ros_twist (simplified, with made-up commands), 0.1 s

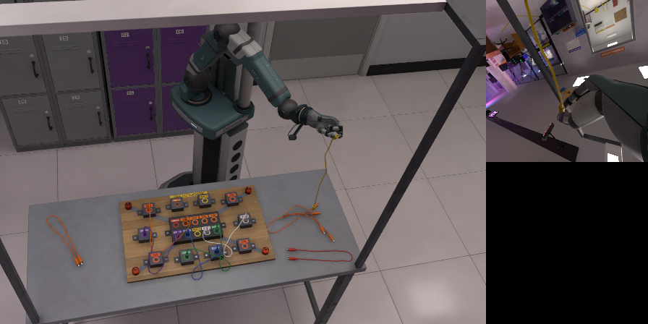R 34 689 597, 52 75 41, -83 56 0, 1, tips 14 35 124, 16 58 125, 7 44 64. Base. Camera 1133 1275 1846, -48 -42 -77, -74 66 10

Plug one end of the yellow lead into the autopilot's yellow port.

twist: {linear: {x: 0.000, y: 0.000, z: 0.000}, angular: {x: 0.00, y: 0.00, z: 0.00}}
gripper: {position: 0.000}
thumb: {thumb_x: 0.000, thumb_y: 0.000, thumb_z: 0.000}
index: {index_x: 0.000, index_y: 0.000, index_z: 0.000}
middle: {middle_x: 0.000, middle_y: 0.000, middle_z: 0.000}
cmd_vel: {linear: {x: 0.000, y: 0.000}, angular: {z: 0.00}}
